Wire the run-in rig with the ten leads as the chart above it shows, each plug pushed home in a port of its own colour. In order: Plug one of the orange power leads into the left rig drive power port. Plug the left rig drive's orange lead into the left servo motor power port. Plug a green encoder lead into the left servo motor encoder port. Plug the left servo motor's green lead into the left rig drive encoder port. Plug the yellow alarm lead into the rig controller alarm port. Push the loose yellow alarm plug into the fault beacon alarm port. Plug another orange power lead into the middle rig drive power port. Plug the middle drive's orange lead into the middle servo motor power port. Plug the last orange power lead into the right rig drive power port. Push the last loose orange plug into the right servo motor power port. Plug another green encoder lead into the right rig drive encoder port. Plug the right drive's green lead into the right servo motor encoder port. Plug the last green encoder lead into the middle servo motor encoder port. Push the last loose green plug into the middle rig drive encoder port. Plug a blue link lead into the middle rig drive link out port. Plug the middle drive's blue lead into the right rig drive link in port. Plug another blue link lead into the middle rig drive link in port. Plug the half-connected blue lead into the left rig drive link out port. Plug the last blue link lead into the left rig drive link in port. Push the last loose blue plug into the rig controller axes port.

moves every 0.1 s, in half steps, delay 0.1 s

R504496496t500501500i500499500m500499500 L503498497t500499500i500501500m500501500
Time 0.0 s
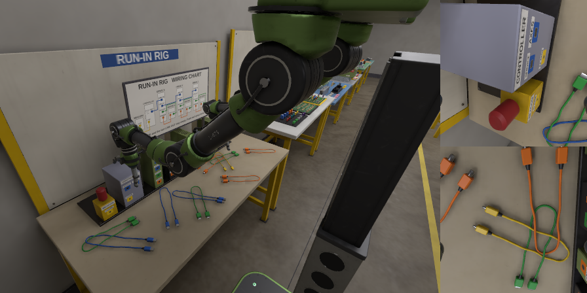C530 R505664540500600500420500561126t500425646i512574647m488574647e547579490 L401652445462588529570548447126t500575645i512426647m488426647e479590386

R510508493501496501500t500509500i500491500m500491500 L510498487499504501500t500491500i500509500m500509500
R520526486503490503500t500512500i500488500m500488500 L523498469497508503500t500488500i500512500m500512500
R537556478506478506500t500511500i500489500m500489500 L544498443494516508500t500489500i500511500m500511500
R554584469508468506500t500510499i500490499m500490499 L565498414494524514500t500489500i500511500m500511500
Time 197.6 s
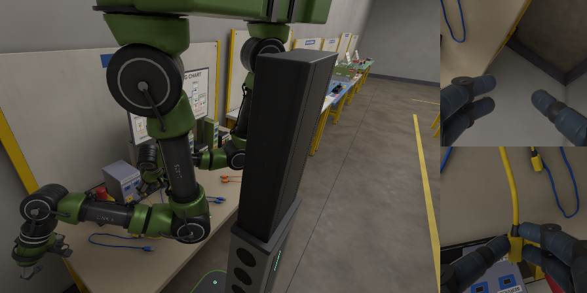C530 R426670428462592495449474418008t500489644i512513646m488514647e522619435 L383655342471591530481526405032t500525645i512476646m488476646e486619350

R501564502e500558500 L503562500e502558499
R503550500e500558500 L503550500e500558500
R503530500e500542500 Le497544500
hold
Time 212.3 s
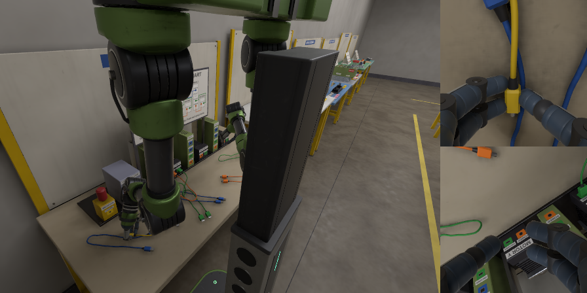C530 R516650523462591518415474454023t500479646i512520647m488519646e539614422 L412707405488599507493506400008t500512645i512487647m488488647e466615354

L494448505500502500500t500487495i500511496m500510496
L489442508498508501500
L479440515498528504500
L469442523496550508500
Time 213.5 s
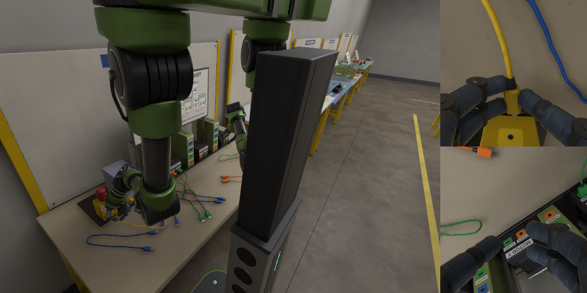C530 R516650523462591518415474454023t500479646i512520647m488519646e539614422 L392697420485598509437498423007t500512645i512487647m488488647e459614364

Lt500488495i500511495m500510496
L500498500
hold
hold
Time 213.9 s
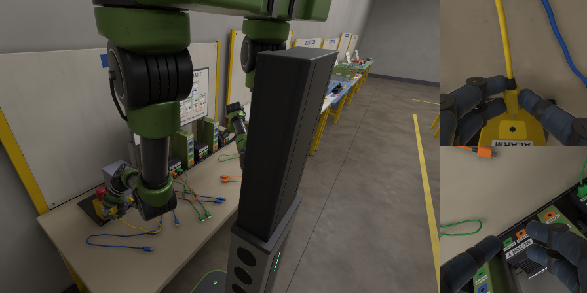C530 R516650523462591518415474454023t500479646i512520647m488519646e539614422 L390697421485598509436498423008t500512645i512486647m488488647e458613364

L494500502502508496500
L485498503502514493500
L482498506504518492500
L480498507502516493500
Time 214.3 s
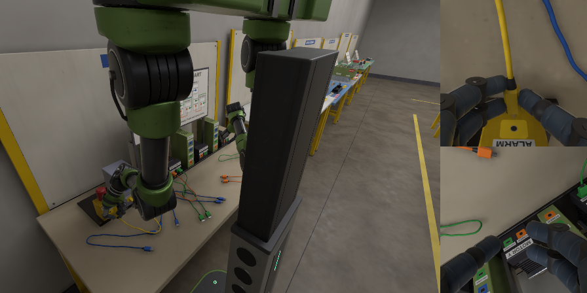C530 R516650523462591518415474454023t500479646i512520647m488519646e539614422 L389697422487599511433500426008t500512645i512486647m488488647e457613365

L483498507
L484498509500506497500
L486498508
L487498509
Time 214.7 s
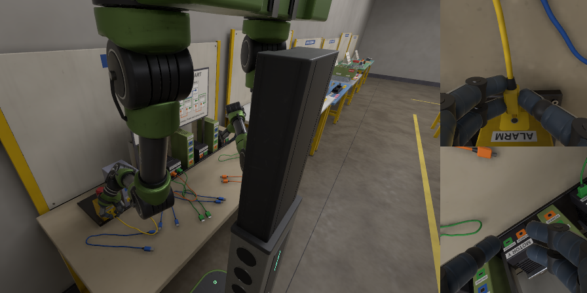C530 R516650523462591518415474454023t500479646i512520647m488519646e539614422 L386697424491599512429502430008t500512645i512486647m488488647e455613366

L487498509
L489498508t500487495i500512496m500511496
L489498505t500486494i500514495m500512495
Lt500484493i500515494m500514494
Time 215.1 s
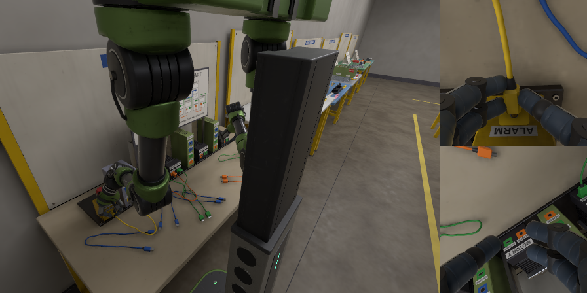C530 R516650523462591518415474454023t500479646i512520647m488519646e539614422 L385697425491599512429502430008t500512645i512486647m488487647e454612368

Li500516494m500515494
hold
hold
L489496508
L484496512
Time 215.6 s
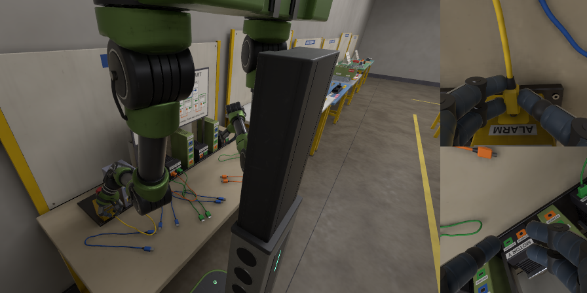C530 R516650523462591518415474454023t500479646i512520647m488519646e539614422 L385697425491599512428502430007t500511645i512486647m488487647e454612368

L481496514
L479496515
L479496515
L485498511
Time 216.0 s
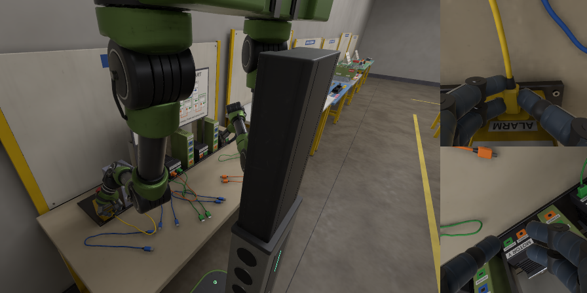C530 R516650522462591518415474454023t500479646i512520647m488519646e539614422 L383697426492599511428502430007t500511645i512486647m488487647e452611370

L492498506t500483492m500514494
L498498501
L503498498
L506498495
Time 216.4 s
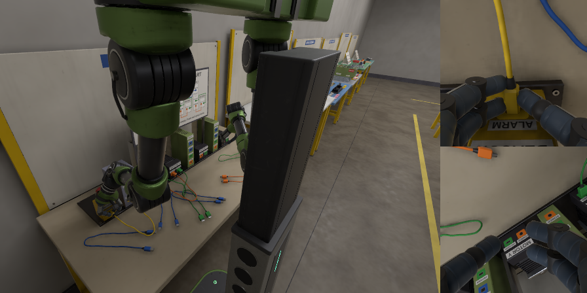C530 R516650522462591518415474454023t500479646i512520647m488519646e539614422 L383697425492599512428502430007t500511645i512486647m488487647e453612369

hold
hold
Lt500488495i500511496m500511496
hold
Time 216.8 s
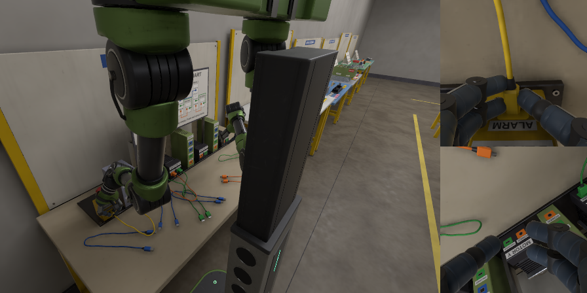C530 R515650523462591518415474454023t500479646i512520647m488519646e539614422 L384697425491599512428502430007t500511645i512486647m488487647e453612368

Lt500486494i500512495m500512495
Lt500484493i500514495m500513495
Lt500487495i500511496m500511496
L502498499t500496499i500504499m500504499
L500498500t500501500i500499500m500499500
Lt500502500i500498500m500498500
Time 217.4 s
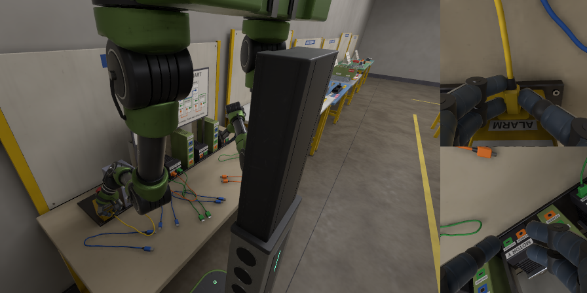C530 R516650523462591518415474454023t500479646i512520647m488519646e539614422 L384697425491599512429502430010t500513646i512485648m488487647e453612368

Lt500503500i500497500m500497500
Lt500504500i500496500m500496500
Lt500507499i500495499m500495499
Li500497499
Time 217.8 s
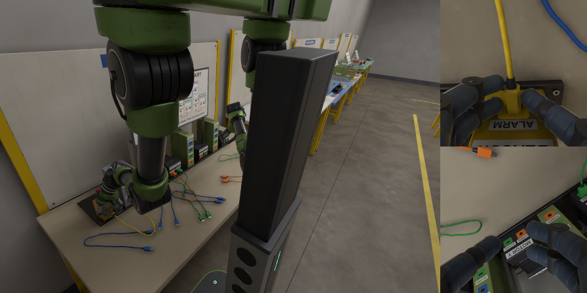C530 R516650523462591518415474454023t500479646i512520647m488519646e539614422 L384697426491599512429502430018t500517645i512481647m488483647e453612369

Lt500503500
L500496497m500499500
L508484491
L518470484
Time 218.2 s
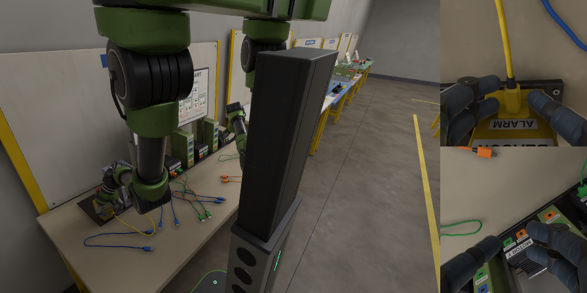C530 R516650523462591518415474454023t500479646i512520647m488519646e539614422 L384696425491599512429502430023t500521645i512480647m488480647e454612368

L536460471
L555456457500498500500
L580460436503484500500
L600466417504466499500
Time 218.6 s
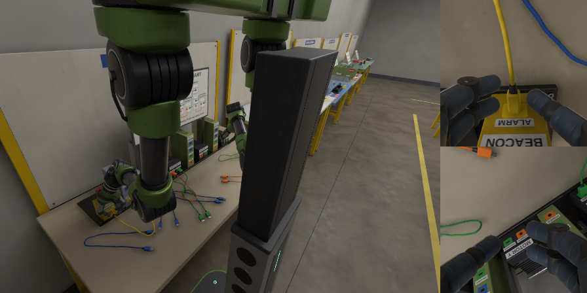C530 R516650523462591518415474454023t500479646i512520647m488519646e539614422 L391690420490599512430502429023t500521645i512480647m488480647e461614360

L615474400509446498500
L623478394510432497500t500502500i500499500m500498500
L627480392513422498500
L627480392513420498500i500499500
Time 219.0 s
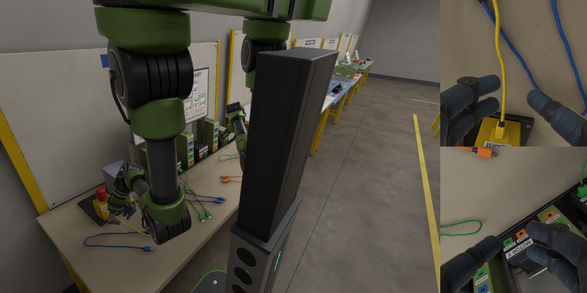C530 R516650523462591518415474454023t500479646i512520647m488519646e539614422 L409686405487598514455507411025t500522645i512479647m488479647e474615344

L622482396513422498500i500499500
L612484403512428496500
L592486420511440495500
L570490436509454496500
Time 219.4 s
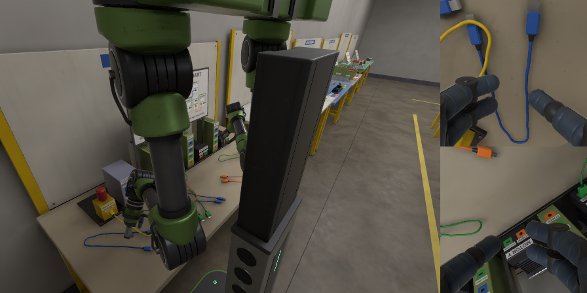C530 R516650523462591518415474454023t500479646i512520647m488519646e539614422 L426684390482597515493514401027t500522645i512479647m488478647e484612327

L543494461506472498500
hold
L508498494502494499500
hold
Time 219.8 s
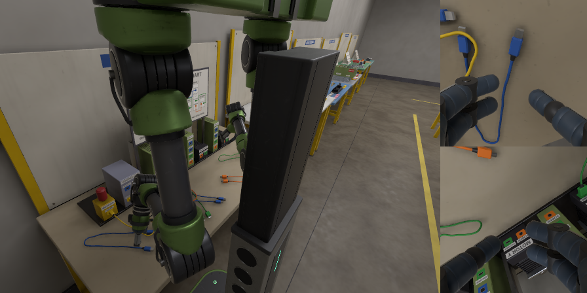C530 R516650522462591518415474454023t500479646i512520647m488519646e539614422 L432683385481597515505517402027t500522645i512479647m488478647e487610322

hold
hold
hold
L500500497 B500497500
B500491500
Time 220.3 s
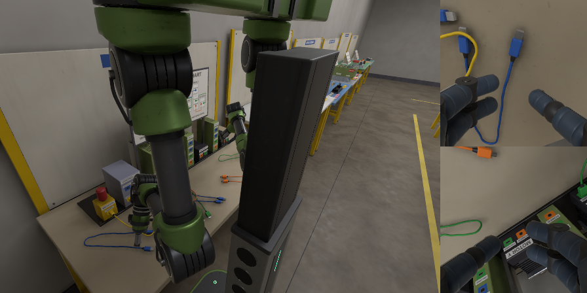C530 R516650523462591518415474454023t500479646i512520647m488519646e539614422 L432683385481597516506517402027t500522645i512479647m488478647e487610323

B500483500
B500476500
L506498505498500501500 B500470500
B500463500
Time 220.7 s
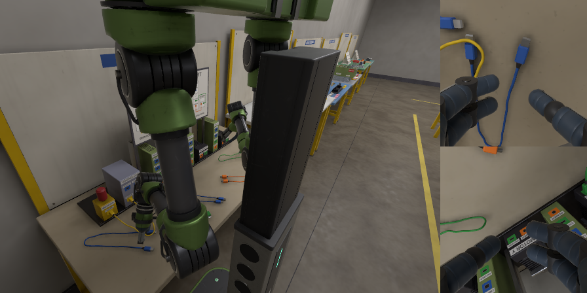C530 R520650528462591518415474454023t500479646i512520647m488519646e544614429 L436683391481597516506517402027t500522645i512479647m488478647e492610330

B500457500
B500452500
B500448499
B500443499
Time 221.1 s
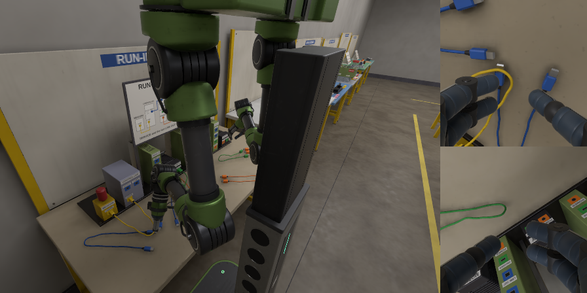C530 R531650543462591518415474454023t500479646i512520647m488519646e556614445 L447683405481597515506517402027t500522645i512479647m488478647e503610345

B500438500
B500435500
B500432500
L501498502 B500430500
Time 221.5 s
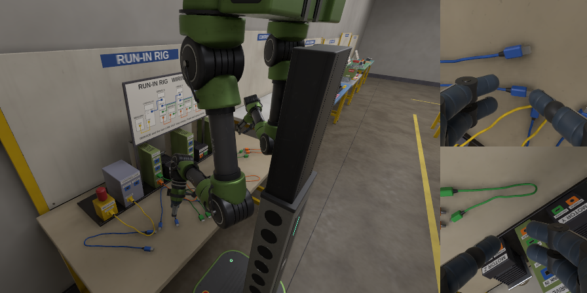C530 R546650563462591518415474454023t500479646i512520647m488519646e571614466 L462683426481597515505517402027t500522645i512479647m488478647e519610366

B500429500
B500429499
B500429499
B500429500
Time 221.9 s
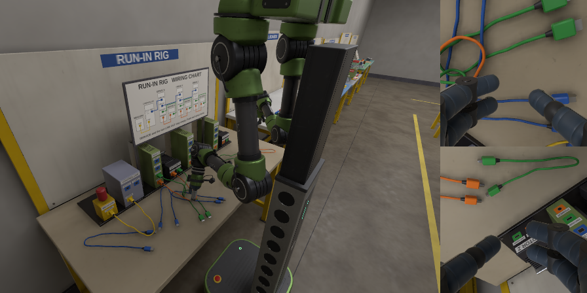C530 R564650587462591518415474454023t500479646i512520647m488519646e589614489 L479683450481597515505516402027t500522645i512479647m488478647e536610390

B500430500
B500433500
B500436500
B500439500
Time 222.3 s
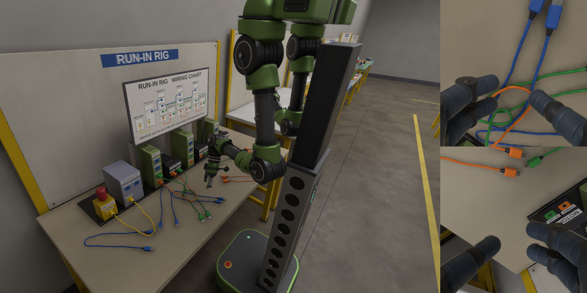C530 R581651610462591518415474454023t500479646i512520647m488519646e605614512 L496683473481597515505516401027t500522645i512479647m488478647e553610412

B500443499
B500448499
B500453500
B500458500
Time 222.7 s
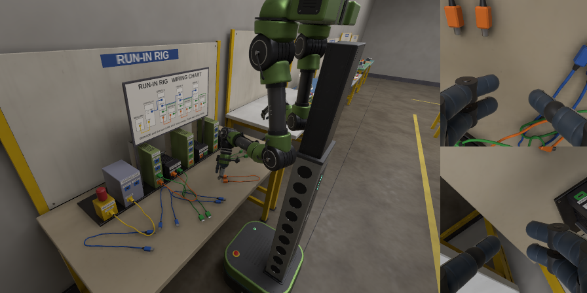C530 R595651629462591518415473455023t500479646i512520647m488519646e619614529 L510683492481597515505516401027t500522645i512478647m488478647e566610430

B500465500
B500471500
B500478500
B500485500
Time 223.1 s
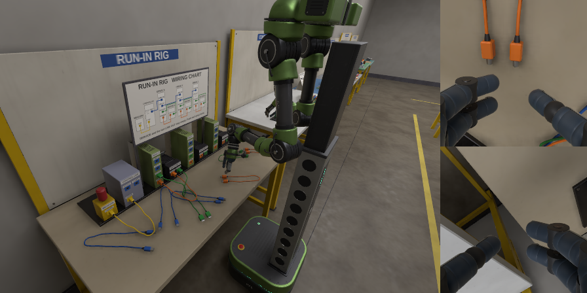C530 R603651640462591518415473454023t500479646i512520647m488519646e626614540 L518683503481597515505516401027t500522645i512478647m488478647e574610440

B500492500
hold
hold
hold
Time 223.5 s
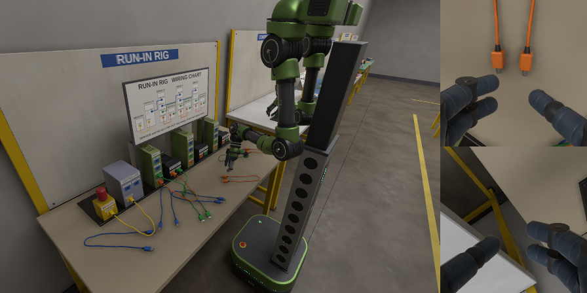C530 R605650642462591518415474454023t500479646i512520647m488519646e627614541 L520683505481597515505516401027t500522645i512478647m488478647e575610442

hold
hold
hold
L502514499496500498500
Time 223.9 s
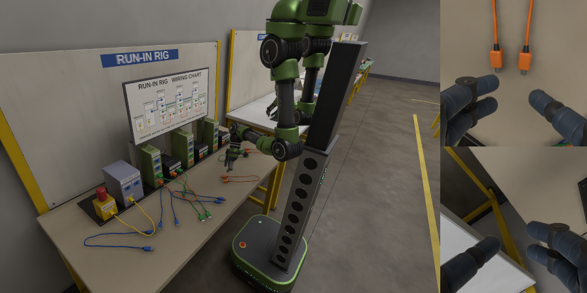C530 R605650642462591518415474454023t500479646i512520647m488519646e627614541 L520683505481597515505516402027t500522645i512478647m488478647e575610442

L500530497489500496500
L501550494482500493500
L498562494478500491500
L500562493478498491500
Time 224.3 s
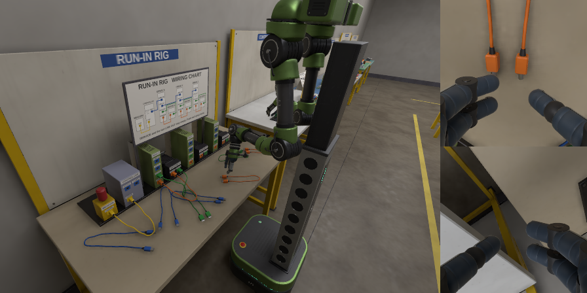C530 R605650642462591518415474454023t500479646i512520647m488519646e627614541 L520688504483598510505511401027t500522645i512478647m488478647e572612446

L499554496481498491500
L500534497
L500518497493500498500
hold
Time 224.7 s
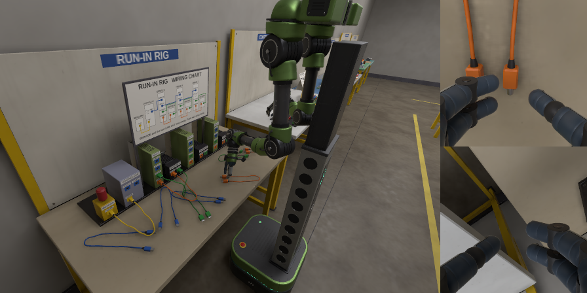C530 R605650642462591518415474454023t500479646i512520647m488519646e627614541 L520696504487599500507501400027t500522645i512478647m488478647e569613451

hold
hold
L500514503499498498500
L496530505499494498500
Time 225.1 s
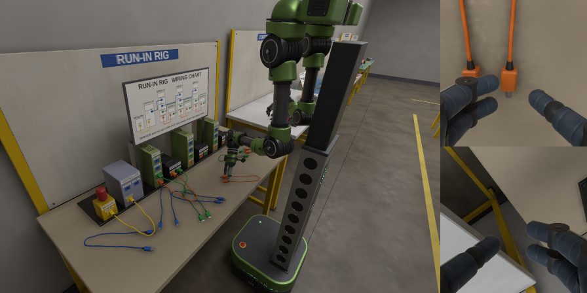C530 R605650642462591518415474454023t500479646i512520647m488519646e627614541 L520696503487599499506500400027t500522645i512478647m488478647e568613452

L496542508
L495546506500494500500
L498542504
L500536500t500496500i500504500m500504500
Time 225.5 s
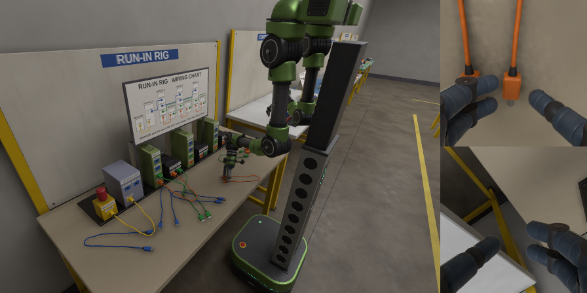C530 R605650642462591518415474454023t500479646i512520647m488519646e627614541 L519703504488599498509499400027t500522645i512478647m488478647e566614456

L502526499t500495500i500505500m500505500
Lt500495500i500505500m500505500
Lt500495500i500505500m500505500
Lt500495500i500505500m500505500
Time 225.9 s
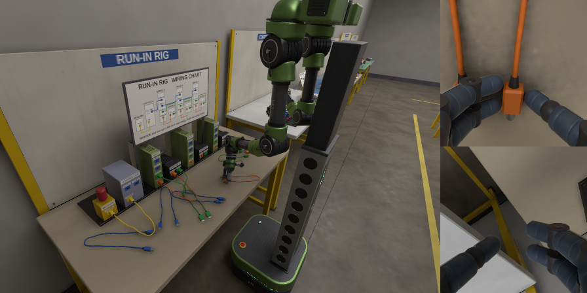C530 R605650642462591518415474454023t500479646i512520647m488519646e627614541 L519707505488599498510500400017t500518645i512483647m488483647e565614457

Lt500499500i500505500m500505500
L500502497t500496499i500503499m500503499
Lt500490496i500507497m500507497
Lt500483492i500511495m500511495
L500498497t500483492i500512495m500513495
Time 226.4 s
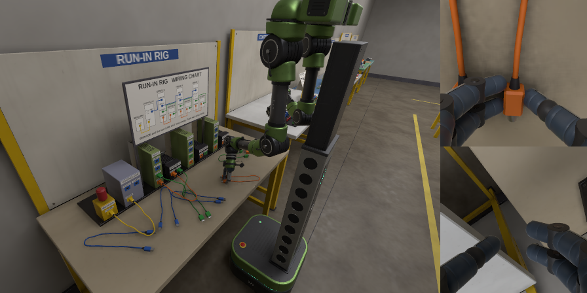C530 R605650642462591518415474454023t500479646i512520647m488519646e627614541 L519707505488599499510500400013t500516645i512485646m488485647e565615457

L500484500t500483493i500513495m500513495
L498468501t500487495i500512496m500512496
L494454505t500490496i500510497m500510496
L488446507500502500500
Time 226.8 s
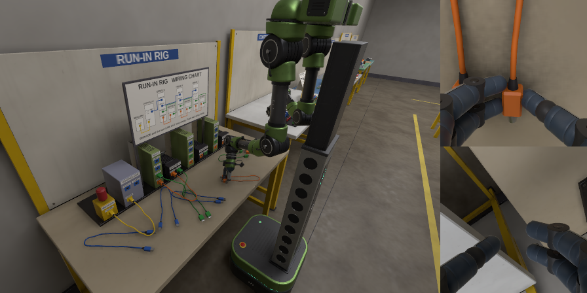C530 R605650642462591518415474454023t500479646i512520647m488519646e627614541 L519704505488599499510500400012t500514645i512485646m488485647e566614456

L472440513500514500500t500489496
L455438521500528497500
L428440534500546497500
L402448545499558498500
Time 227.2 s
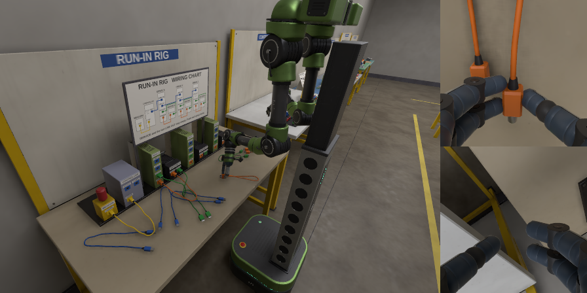C530 R605650642462591518415474454023t500479646i512520647m488519646e627614541 L514695507489599500501500400012t500515645i512485647m488485647e566614457

L382466555500568500500
L371484561500572503500t500488495i500510496
L368508560500574503500t500486494i500512495m500511495
L370526559500572503500t500485494i500513495m500513495
